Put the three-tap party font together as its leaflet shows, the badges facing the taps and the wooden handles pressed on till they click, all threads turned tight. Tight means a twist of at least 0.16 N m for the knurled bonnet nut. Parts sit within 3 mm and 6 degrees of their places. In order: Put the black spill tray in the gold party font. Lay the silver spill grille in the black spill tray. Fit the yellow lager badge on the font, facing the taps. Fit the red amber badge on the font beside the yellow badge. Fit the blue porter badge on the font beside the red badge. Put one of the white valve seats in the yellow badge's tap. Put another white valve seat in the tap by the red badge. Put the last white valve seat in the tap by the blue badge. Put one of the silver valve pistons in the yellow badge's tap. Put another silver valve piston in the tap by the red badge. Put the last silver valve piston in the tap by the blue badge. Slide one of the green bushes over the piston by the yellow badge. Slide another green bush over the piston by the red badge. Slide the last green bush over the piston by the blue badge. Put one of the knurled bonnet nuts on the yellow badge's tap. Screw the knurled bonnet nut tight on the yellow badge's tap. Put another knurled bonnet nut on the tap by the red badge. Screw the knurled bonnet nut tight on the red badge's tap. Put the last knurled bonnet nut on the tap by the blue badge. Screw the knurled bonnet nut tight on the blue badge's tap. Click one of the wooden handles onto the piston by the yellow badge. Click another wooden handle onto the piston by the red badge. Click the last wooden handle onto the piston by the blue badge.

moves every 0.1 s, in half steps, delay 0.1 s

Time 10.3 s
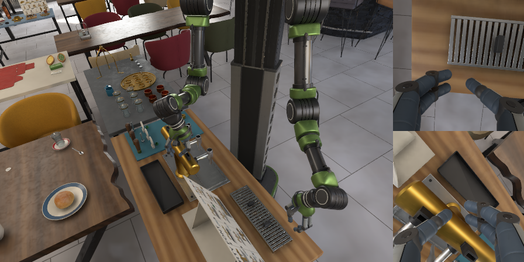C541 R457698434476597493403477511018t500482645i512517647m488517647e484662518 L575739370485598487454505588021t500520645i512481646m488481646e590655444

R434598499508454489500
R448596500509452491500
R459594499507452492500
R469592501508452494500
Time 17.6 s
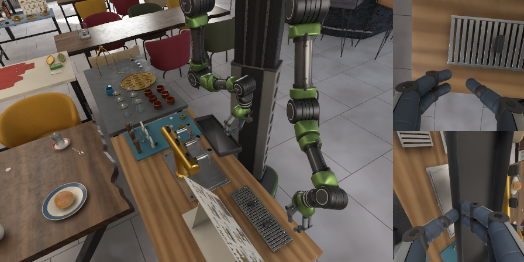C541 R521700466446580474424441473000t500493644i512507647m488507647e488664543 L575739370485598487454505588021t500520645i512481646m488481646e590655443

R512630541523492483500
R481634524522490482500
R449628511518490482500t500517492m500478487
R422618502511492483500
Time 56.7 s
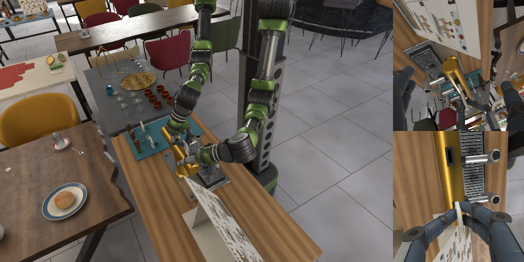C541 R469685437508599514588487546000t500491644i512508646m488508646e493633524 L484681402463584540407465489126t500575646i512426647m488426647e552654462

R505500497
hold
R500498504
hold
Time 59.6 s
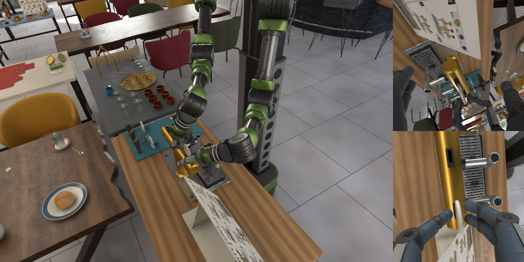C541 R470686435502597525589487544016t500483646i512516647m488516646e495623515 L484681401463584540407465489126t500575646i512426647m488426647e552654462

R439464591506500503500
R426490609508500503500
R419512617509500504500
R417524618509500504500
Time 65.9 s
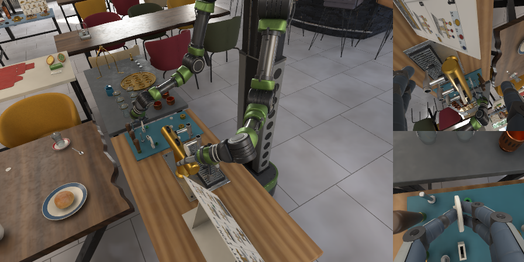C541 R391735545488587547590489542000t500492644i512509646m488509646e480659575 L484681402463584540407465489126t500575646i512426647m488426647e552653461

R522400473496512497500
R534388457496512497500
R546388442496512497500
R556394430496510497500
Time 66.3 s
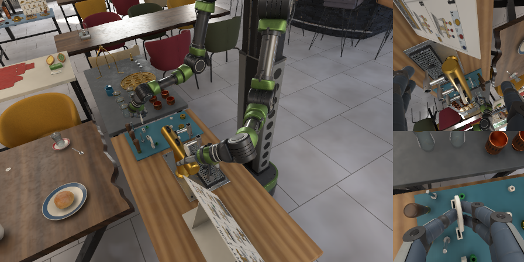C541 R395719539492589545592489537000t500492644i512509646m488509646e482660575 L484681402463584540407465489126t500575646i512426647m488426647e552653461

R562402420495510496500
R568410415495510496500
R571418411495508496500
R573424407496506497500
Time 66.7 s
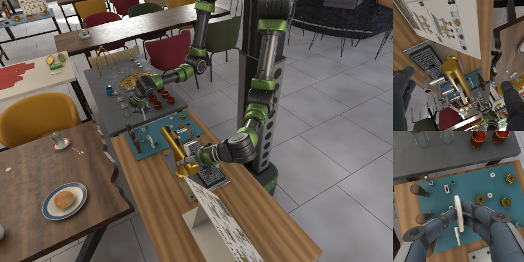C541 R405703526496590543594489532000t500492644i512509646m488509646e483659571 L484681402463584540407465489126t500575646i512426647m488426647e552653461

R576430404496504497500
R577434401495504496500t500521489i500481491
R579440400494504497500
R580444399494502497500
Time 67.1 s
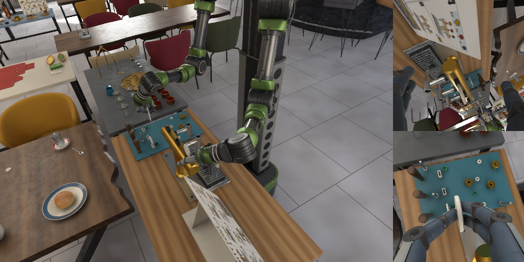C541 R418691509498591541595488530000t500492644i512509646m488509646e483657563 L484681401463584540407465489126t500575646i512426647m488426647e552653461

R582450398494500497500
R582452398
R584456397495498496500
R583460396495496496500
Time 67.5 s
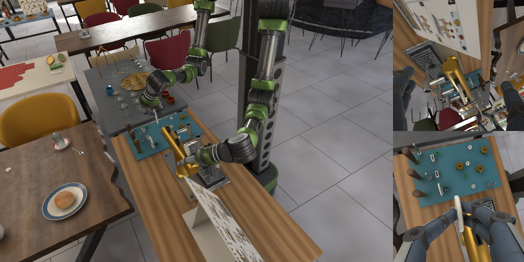C541 R431683491499592538595488530000t500492645i512509646m488509646e484653552 L484681401463584540407465489126t500575646i512426647m488426647e552653461

R585468395494494497500
R586474392494492497500
R587486394495490498500
R584498397495488498500
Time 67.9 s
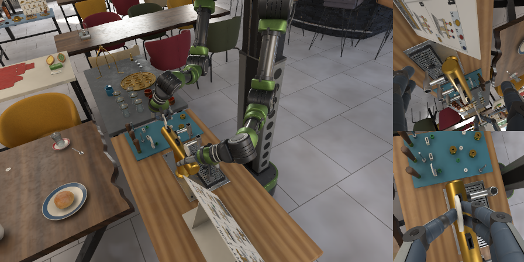C541 R446678473500593536593487534000t500492645i512509646m488509646e487647540 L484681401463584540407465489126t500575646i512426647m488426647e552653461

R568516419496486497500
R547528444496486497500
R526526473497490499500
R512516489497494499500
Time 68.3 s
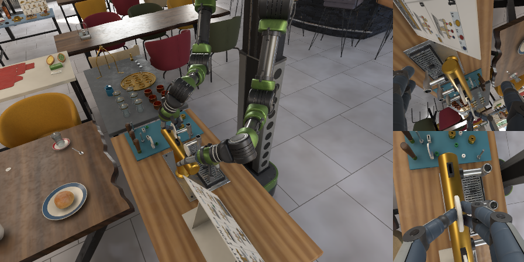C541 R456681459498594535590487541000t500492645i512509646m488509646e491640531 L484681401463584540407465489126t500575646i512426647m488426647e552653462

hold
hold
R500498504
hold
R500500504
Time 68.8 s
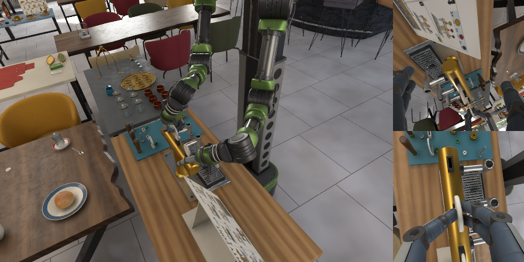C541 R457682458497594534589487543000t500492645i512509646m488509646e492640531 L484681402463584540407465489126t500575646i512426647m488426647e552654462

R500502504499498498500
R500506504
R499508503
R500508504502500499500
R498506505503500501500
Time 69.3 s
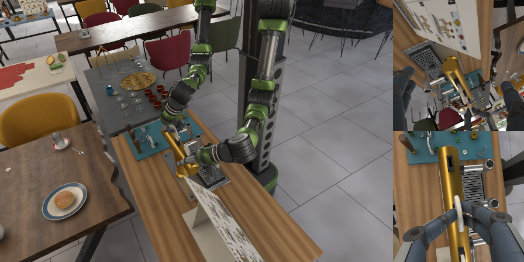C541 R457683458498594534589486544000t500492645i512509646m488509646e491640531 L484681401463584540407465489126t500575646i512426647m488426647e552653462

R501504502509500504500
R504506495517500511500
R507504492520500512500
hold
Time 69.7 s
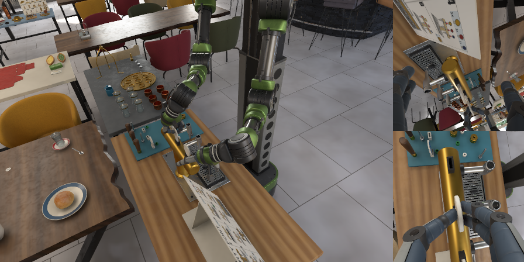C541 R457684458496592538589486543000t500492645i512509646m488509646e492639529 L484681402463584540407465489126t500575646i512426647m488426647e552653462

hold
hold
hold
hold
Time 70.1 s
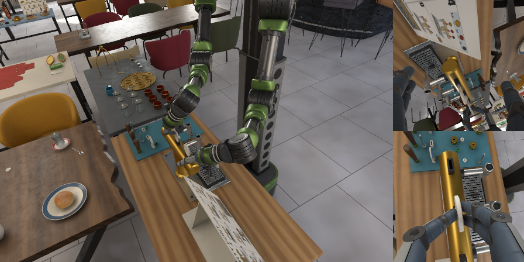C541 R458685457492590544590487542000t500492645i512509646m488509646e492636526 L484681401463584540407465489126t500575646i512426647m488426647e552654462

hold
Rt500520490i500481490m500481491
R502498504
R501498506
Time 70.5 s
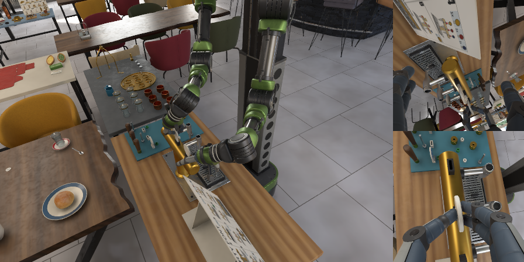C541 R457685457493590544590487542000t500492645i512509646m488509646e492636526 L484681402463584540407465489126t500575646i512426647m488426647e552653462

R501498506
hold
hold
R502506499506500503500
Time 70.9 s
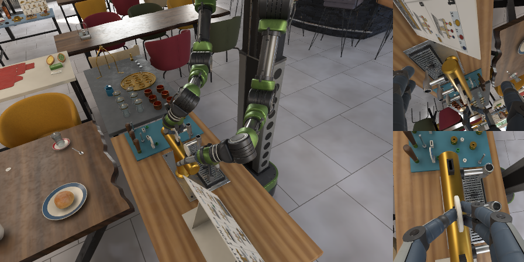C541 R458685457492590543590487542000t500492645i512509646m488509646e493636526 L484681401463584540407465489126t500575646i512426647m488426647e552653462

R505512497510500506500
R505516497510500506500
R504516498
R501510502
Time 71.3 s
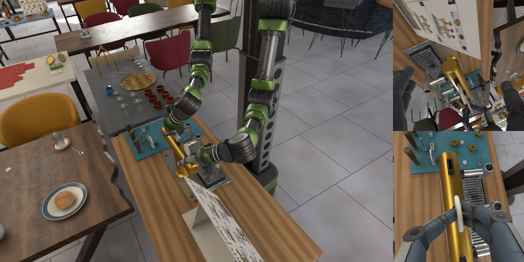C541 R458686457490588547590487542000t500492645i512509646m488509646e493633524 L484681401463584540407465489126t500575646i512426647m488426647e552653462

hold
R500500504
hold
hold
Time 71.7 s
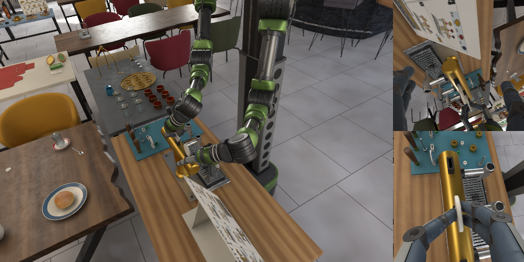C541 R458688456490587548590487542000t500492645i512509646m488509646e493632523 L484681402463584540407465489126t500575646i512426647m488426647e552654462

hold
Rt500511496i500490496m500490496
Rt500501500i500499500m500499500
Rt500499500i500502500m500501500
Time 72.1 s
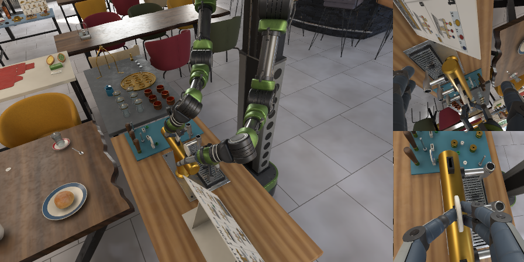C541 R458688456490587548590487542000t500492645i512509646m488509646e493632523 L484681401463584540407465489126t500575646i512426647m488426647e552654462

Rt500498500i500503500m500503500
Rt500497499i500503499m500503499
Rt500494500i500505500m500505500
Ri500504500
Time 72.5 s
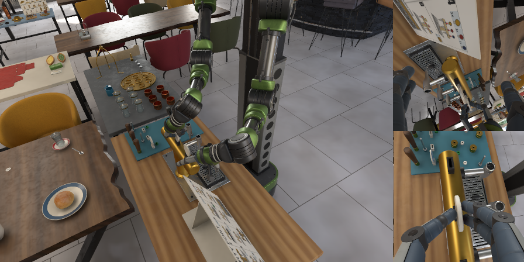C541 R458688456490587548590487542005t500489645i512512647m488511647e493632523 L484681401463584540407465489126t500575646i512426647m488426647e552654462

hold
hold
Rt500499500
R502486504
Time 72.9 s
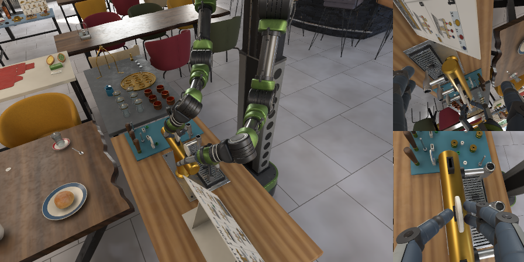C541 R458688456490587548590487542014t500484646i512516646m488515646e493632523 L484681401463584540407465489126t500575646i512426647m488426647e552653462

R502464504
R490444515496500497500
R471434535493500495500
R448448561487500493500
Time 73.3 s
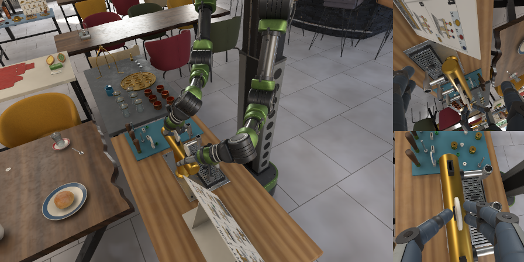C541 R458683457490587547590488542015t500483646i512516646m488515647e493633523 L484681401463584540407465489126t500575646i512426647m488426647e552653462

R430482582485500492500
R418516593482500491500
R415540596482500491500
R416552594482500491500
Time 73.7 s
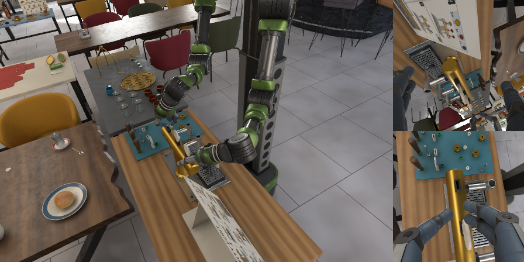C541 R448679468494592540589487543015t500483646i512516646m488515647e489643535 L484681402463584540407465489126t500575646i512426647m488426647e552654462

R419562592482500491500
R420568589482500491500
R424574587480500492500
R425578585480500492500
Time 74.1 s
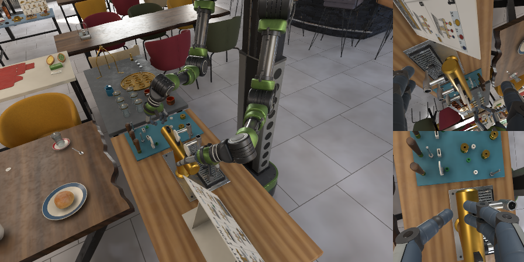C541 R434689482499595530589487544015t500483646i512516646m488515647e485652551 L484681401463584540407465489126t500575646i512426647m488426647e552653461

R428584583480500492500
R431590579480500492500
R437594574479500491500
R442602566479500491500
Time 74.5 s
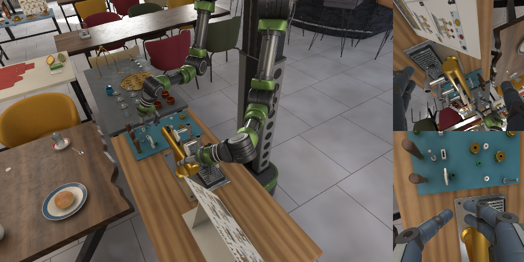C541 R421703496504598519588487546015t500483646i512516646m488515647e484657564 L484681402463584540407465489126t500575646i512426647m488426647e552653461

R450608560480500492500
R460606548483500493500
R474592532
R487566518
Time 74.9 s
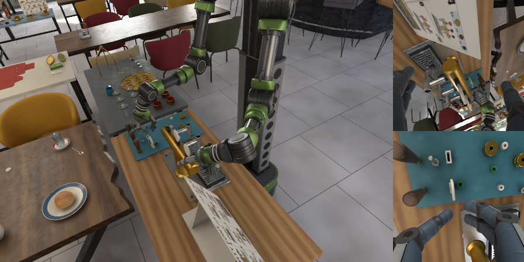C541 R412721505510599508587487547015t500483646i512516646m488516647e483659571 L484681402463584540407465489126t500575646i512426647m488426647e552653461

hold
R500512504
hold
hold
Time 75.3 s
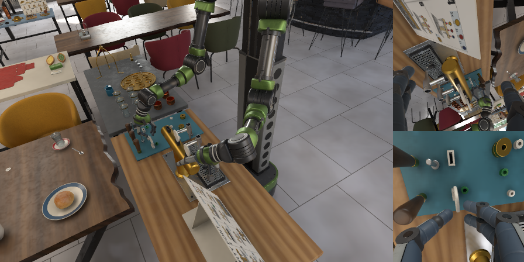C541 R410729507511599506587488547015t500483646i512516646m488516647e482659572 L484681401463584540407465489126t500575646i512426647m488426647e552653461

hold
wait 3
R500500500
hold
hold
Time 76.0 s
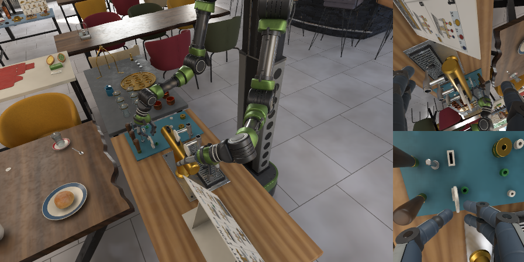C541 R410729507510599506587488547015t500483646i512516646m488516647e482659572 L484681402463584540407465489126t500575646i512426647m488426647e552653461

hold
R501510506
R500524509
R502542508
R501552506
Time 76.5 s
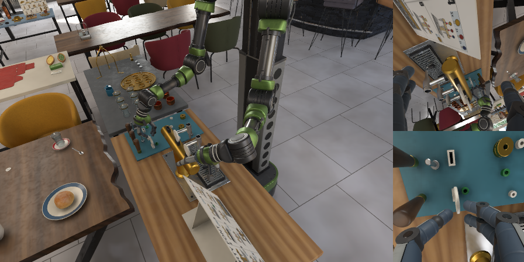C541 R410731508510599506587488548015t500483646i512516646m488516647e482659572 L484681402463584540407465489126t500575646i512426647m488426647e552653461

R502550504
R501538502
R501522502
hold
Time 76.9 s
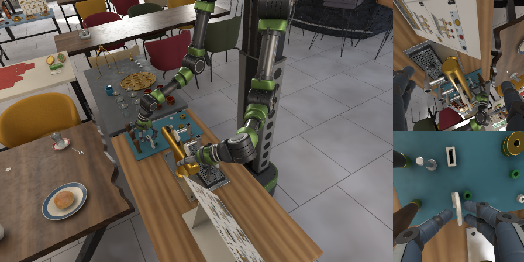C541 R410739508511599506587488547015t500483646i512516646m488516647e481659571 L484681402463584540407465489126t500575646i512426647m488426647e552653461

hold
hold
Rt500504500i500496500m500496500
Rt500505500i500495500m500495500
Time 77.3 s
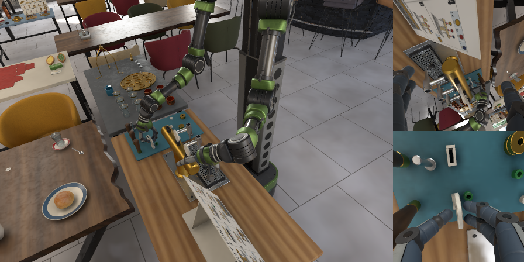C541 R410741508510599506587488547015t500483646i512516646m488515647e480658570 L484681402463584540407465489126t500575646i512426647m488426647e552653461

Rt500505500m500495500
Rt500505500i500495500m500495500
Rt500505500i500495500m500495500
Rt500505500i500495500m500495500
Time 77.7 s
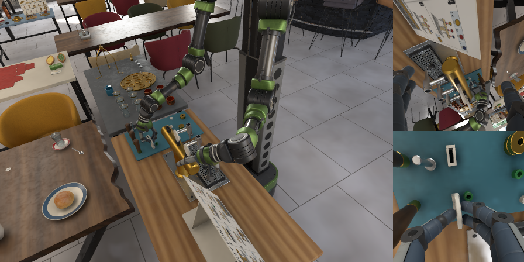C541 R410741508510599506587488547004t500489646i512510647m488510647e480658570 L484681402463584540407465489126t500575646i512426647m488426647e552653461

Rt500505498i500497499m500496499
Rt500513493i500490495m500490495
Rt500521487i500484491m500483491
Rt500523486i500482490m500482490
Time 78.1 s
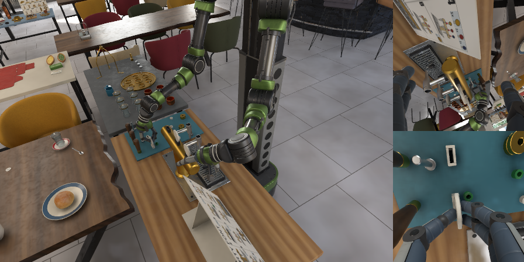C541 R410741508510599506587488547001t500491645i512509647m488509647e480658570 L484681402463584540407465489126t500575646i512426647m488426647e552653461

Ri500482491m500481490
R501488502t500522488
R501478502
R501466502
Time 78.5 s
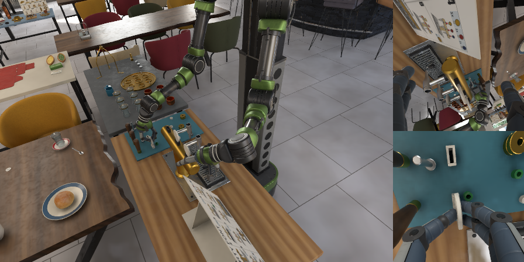C541 R410740508510599506587488547000t500492644i512509646m488508646e480659570 L484681402463584540407465489126t500575646i512426647m488426647e552653461

R499460503
R499468503
hold
R501494502
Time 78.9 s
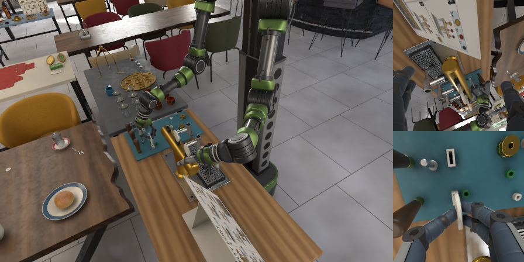C541 R410735508510599506587488547000t500492644i512509646m488508646e482659572 L484681402463584540407465489126t500575646i512426647m488426647e552653461

hold
hold
R504466500
R509434495503500501500
R519402485506500503500
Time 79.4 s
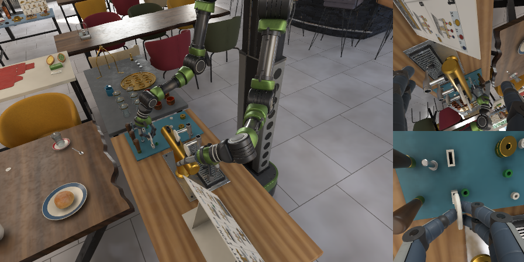C541 R411732508510599506587488547000t500492644i512509646m488508646e482659572 L484681401463584540407465489126t500575646i512426647m488426647e552653461

R529388478508500503500
R541382470508500503500
R547384464508500503500
R555388458508498503500
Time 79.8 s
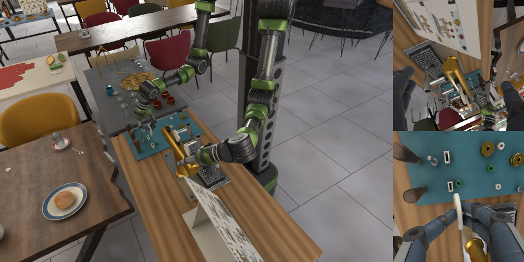C541 R415713504508599510587488547000t500492644i512509646m488508646e484660571 L484681402463584540407465489126t500575646i512426647m488426647e552653461

R559392453508498503500
R563396451508500503500
R567400447508500503500
R571404445508500503500
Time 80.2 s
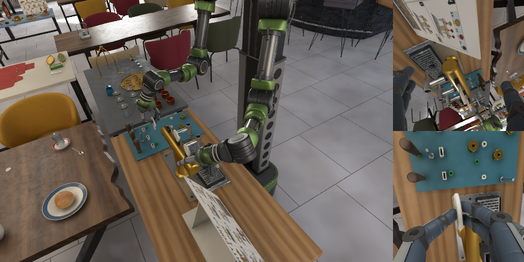C541 R425695496506599514587488547000t500492644i512509646m488508646e485659566 L484681402463584540407465489126t500575646i512426647m488426647e552653461

R575410440508498503500
R582422437508498503500
R583438434508500503500t500521489
R570476448
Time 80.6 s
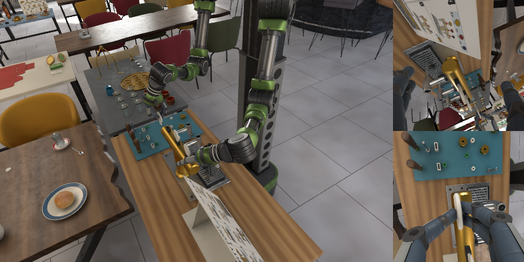C541 R438681485504598519587488547000t500492644i512509646m488508646e486655557 L484681401463584540407465489126t500575646i512426647m488426647e552653461

R549508465503500501500
R527520483
hold
hold
